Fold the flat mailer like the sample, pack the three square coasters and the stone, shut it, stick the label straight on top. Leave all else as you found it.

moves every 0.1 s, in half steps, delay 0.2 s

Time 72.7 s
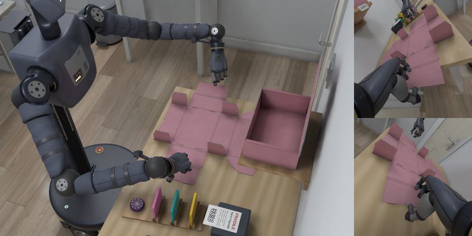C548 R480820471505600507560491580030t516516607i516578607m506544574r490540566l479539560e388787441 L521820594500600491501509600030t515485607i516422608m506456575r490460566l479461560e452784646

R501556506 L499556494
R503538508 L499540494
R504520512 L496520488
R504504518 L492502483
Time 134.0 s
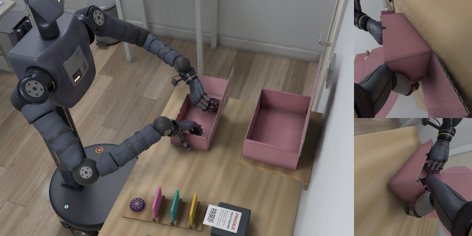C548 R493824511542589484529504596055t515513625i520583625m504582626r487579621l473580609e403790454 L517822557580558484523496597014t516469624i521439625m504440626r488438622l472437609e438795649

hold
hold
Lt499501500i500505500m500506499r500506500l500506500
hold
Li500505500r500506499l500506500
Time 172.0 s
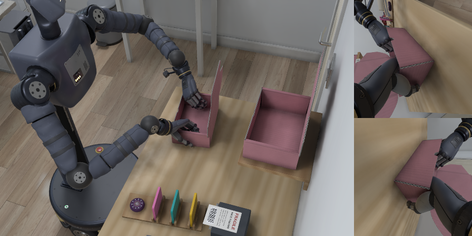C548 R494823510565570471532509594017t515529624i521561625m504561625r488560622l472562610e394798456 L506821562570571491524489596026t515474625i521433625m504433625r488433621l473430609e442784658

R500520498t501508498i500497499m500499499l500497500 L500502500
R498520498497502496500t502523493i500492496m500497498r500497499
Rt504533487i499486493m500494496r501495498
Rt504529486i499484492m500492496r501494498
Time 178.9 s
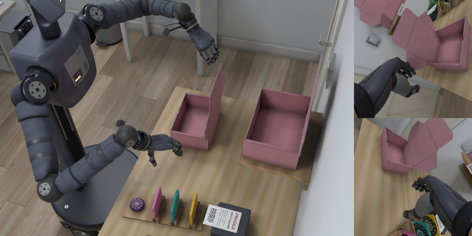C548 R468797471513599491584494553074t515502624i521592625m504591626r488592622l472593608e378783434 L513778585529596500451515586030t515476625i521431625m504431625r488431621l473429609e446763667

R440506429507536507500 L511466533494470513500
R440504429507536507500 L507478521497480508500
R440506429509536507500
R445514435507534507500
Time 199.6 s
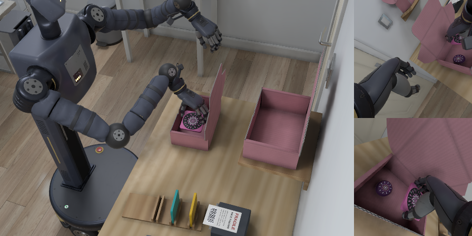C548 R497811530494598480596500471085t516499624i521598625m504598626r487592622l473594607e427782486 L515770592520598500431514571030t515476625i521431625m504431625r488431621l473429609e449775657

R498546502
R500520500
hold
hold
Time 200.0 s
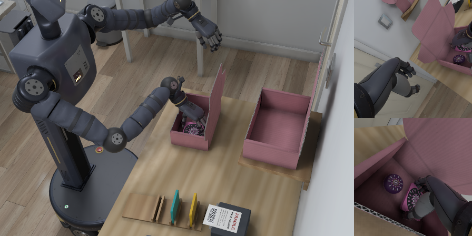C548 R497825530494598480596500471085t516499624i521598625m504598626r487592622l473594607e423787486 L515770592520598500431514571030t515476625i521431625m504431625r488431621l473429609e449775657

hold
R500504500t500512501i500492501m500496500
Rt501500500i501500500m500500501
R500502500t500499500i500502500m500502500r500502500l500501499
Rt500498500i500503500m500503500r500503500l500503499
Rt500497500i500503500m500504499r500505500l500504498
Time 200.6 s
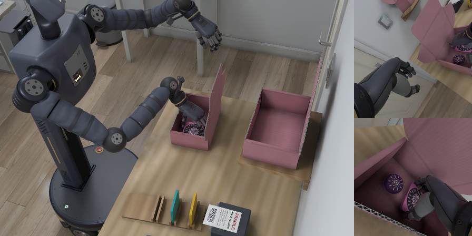C548 R497825530495598480596499471086t516498624i521598625m504599626r487592622l473594607e423787486 L515770592520598500431514571030t515476625i521431625m504431625r488431621l473429609e449775657

R500494498t500492499i500506499m500505500r500512500l500507497
R500456498t500491499i500506499m500504500r500511500l500507497
R500412500t500494499m500503500l499507497
R498390500i500499500r500503500l499506497e531446488
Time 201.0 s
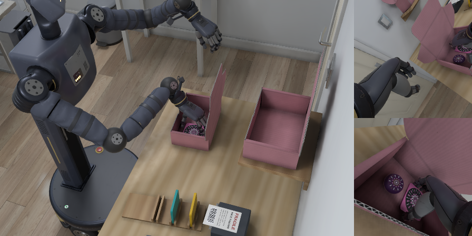C548 R497825530494598480596500471096t515493624i521603625m504603626r487599622l473596606e423787486 L515770592520598500431514571030t515476625i521431625m504431625r488431621l473429609e449775657

R495394495502502498500m500501499e531438478
R488426473505508489500t500501500e509466460
R477460453512516482500
R470482442515520476500
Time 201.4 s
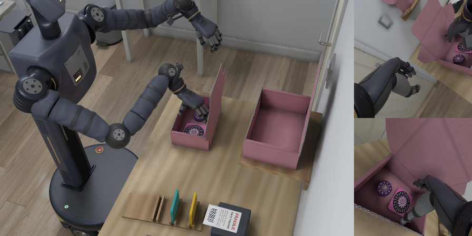C548 R497805530495598481596499471096t515487623i521603625m504606626r487607622l472604602e429777483 L515770592520598500431514571030t515476625i521431625m504431625r488431621l473429609e449775657

R467490438515522474500
R469492438516522472500
R469494438516522472500
R469494438515522474500e444524443
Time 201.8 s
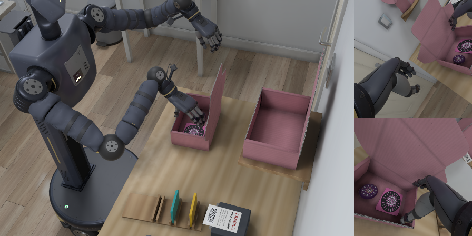C548 R492799519510599490590487458096t515488623i521601626m504607625r487607622l472604602e422781471 L515770592520598500431514571030t515476625i521431625m504431625r488431621l473429609e449775657

R467494438515522474500e441524450
R469492438516522472500e434534461
R467494438516522472500
R469496438515522474500
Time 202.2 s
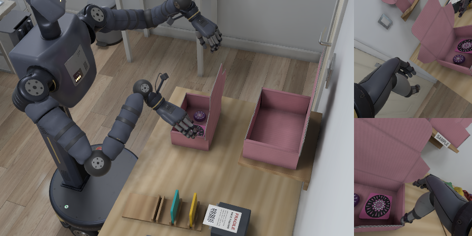C548 R486797506529596499578476442096t515488623i521601626m504607625r487607622l472604602e410787459 L515770592520598500431514571030t515476625i521431625m504431625r488431621l473429609e449775657

R469496438515522474500
R472498439516522472500
R472498439516522472500e429510467
R474500439515522474500e431506469
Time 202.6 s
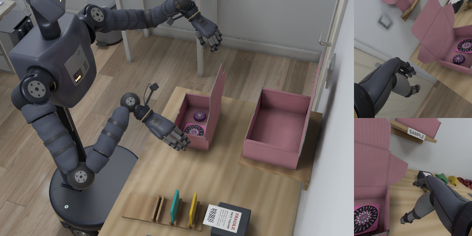C548 R481796493548588504561470427096t515488623i521601626m504607625r487607622l472604602e395793451 L515770592520598500431514571030t515476625i521431625m504431625r488431621l473429609e449775657

R473502437515522474500e432506475
R476506439516522472500e431506479
R476504439516522472500
R478504438516522472500
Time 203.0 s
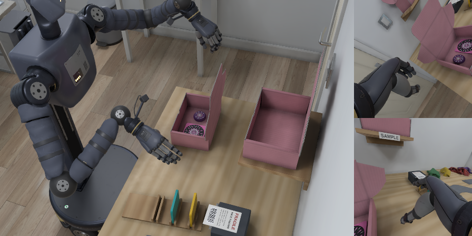C548 R475795479565576504542469415096t515488623i521601626m504607625r487607622l472604602e380795445 L515770592520598500431514571030t515476625i521431625m504431625r488431621l473429609e449775657

R478506438514522472500
R476506439514522472500e446496491
R476506439516522472500
R478504438516522472500
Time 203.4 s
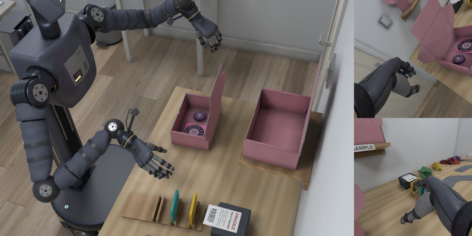C548 R471796466580560501521473406096t515488623i521601626m504607625r487607622l472604602e366796442 L515770592520598500431514571030t515476625i521431625m504431625r488431621l473429609e449775657

R478506440517524474500
R478506440517524474500e466502503
R478506440516522472500e468500502
R480504440514522472500e469508512
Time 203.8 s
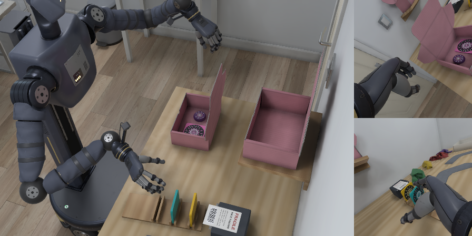C548 R467796452590543493501483402096t515488623i521601626m504607625r487607622l472604602e356796441 L515770592520598500431514571030t515476625i521431625m504431625r488431621l473429609e449775657

R482510444515522474500e472528532
R500534456511516480500e483548555
R516558470507510489500e497556565
R516544486e504538546
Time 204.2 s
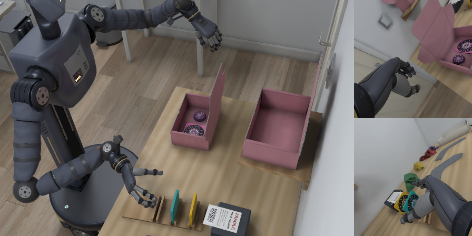C548 R463797439595525482483496402096t515488623i521601626m504607625r487607622l472604602e349798444 L515770592520598500431514571030t515476625i521431625m504431625r488431621l473429609e449775657

R508516497
hold
hold
hold
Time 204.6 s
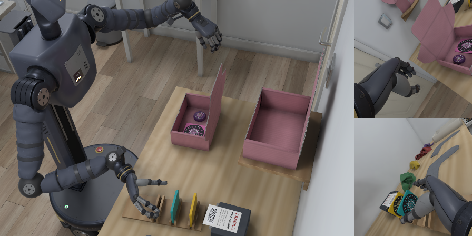C548 R465805435595521479478500402096t515488623i521601626m504607625r487607622l472604602e349806453 L515770592520598500431514571030t515476625i521431625m504431625r488431621l473429609e449775657

hold
R500500500
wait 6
R527520494e520522528
R553540489e540538553
R557536490e546536554
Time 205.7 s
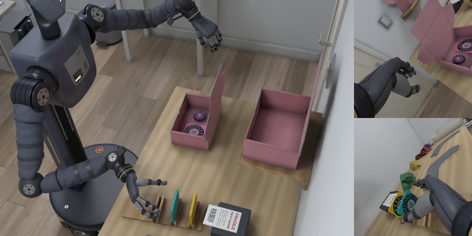C548 R465805435595521479478500402096t515488623i521601626m504607625r487607622l472604602e349806453 L515770592520598500431514571030t515476625i521431625m504431625r488431621l473429609e449775657

R545518492e539520531
R525506495
hold
R500500500
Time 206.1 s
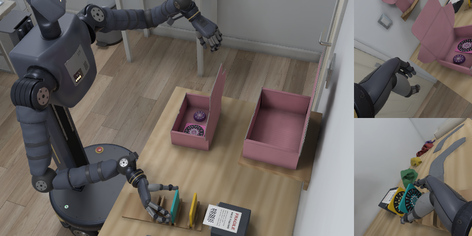C548 R476811433595521479479500402096t515488623i521602626m504607625r487607622l472604602e357812462 L515770592520598500431514571030t515476625i521431625m504431625r488431621l473429609e449775657

hold
hold
Rt500508502i500499500m500496500r500497500l500498501
Rt500511502i500497500m500494500r500495500l500497502
Ri500503499
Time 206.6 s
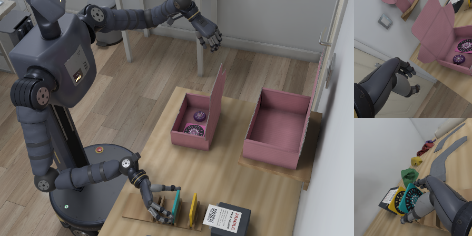C548 R477811433595521479478500402096t515488623i521602625m504606625r487607622l472604602e358812462 L515770592520598500431514571030t515476625i521431625m504431625r488431621l473429609e449775657

Rt500502500m500494500r500497499
Rm500494500r500496499l500497502
Rt500499500m500494500r500496500l500496502
Rt500509501i500499500m500499500r500496500l500496502
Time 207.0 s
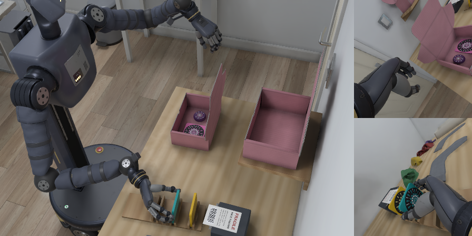C548 R477811433595521479478500402090t515496624i521602626m504599625r487601622l472601604e358812462 L515770592520598500431514571030t515476625i521431625m504431625r488431621l473429609e449775657

Rt500519502i500494502m500498501
R500496500t500527501i500491502m500496500
R500478500t500524501m500493501
R500454500i500490502m501491500r500496501
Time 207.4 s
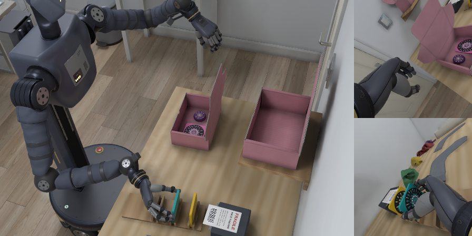C548 R477811433595521479478500402087t516498625i521600626m504599625r487597621l472597606e358812462 L515770592520598500431514571030t515476625i521431625m504431625r488431621l473429609e449775657

R494432503t501520500r500495501e506488481
R489420508498498502500e503486475
R491434523495492509500m500490500r500498500e503486475
R497458541490486515500i500489502r500501500e503486477
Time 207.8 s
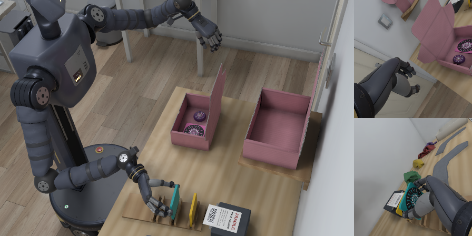C548 R476800433595521479479500402086t515500625i521601626m504600625r487594622l472597606e359811460 L515770592520598500431514571030t515476625i521431625m504431625r488431621l473429609e449775657

R503478554487482522500
R504486560485480526500
R506488562485478526500
R506488562485478526500e520486481
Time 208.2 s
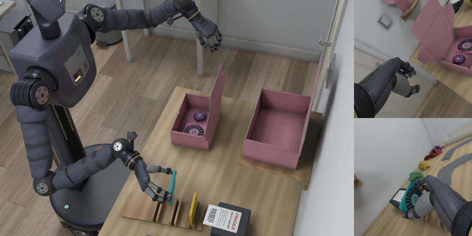C548 R476793443594532487489490401085t515500625i521600626m504600625r487594622l472597606e360808456 L515770592520598500431514571030t515476625i521431625m504431625r488431621l473429609e449775657

R506488562483478526500e526484480
R506490562483478526500e530486486
R506490562485478526500e537490493
R507488564485480526500e542490496
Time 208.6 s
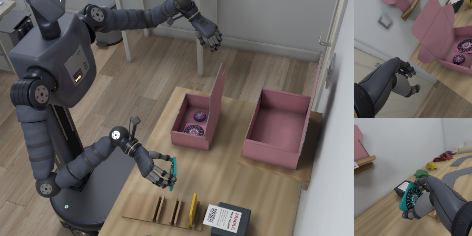C548 R477791456587549496508478403085t515500625i521600626m504600625r487594622l472597606e365805452 L515770592520598500431514571030t515476625i521431625m504431625r488431621l473429609e449775657

R507488564485480526500r501500500
R508488561485478526500
R509490563486478528500
R507488564485478526500
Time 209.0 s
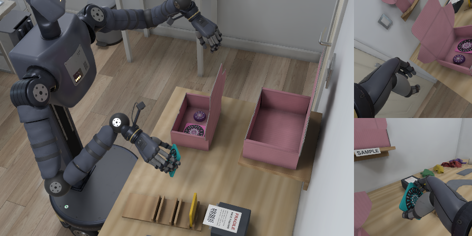C548 R477789470576565502528471408085t515500625i521600626m504600625r487594622l472597606e373803452 L515770592520598500431514571030t515476625i521431625m504431625r488431621l473429609e449775657

R509490563485478526500e562484510
R510492561485480526500e566480513
R514498561483480526500
R519502562485478526500
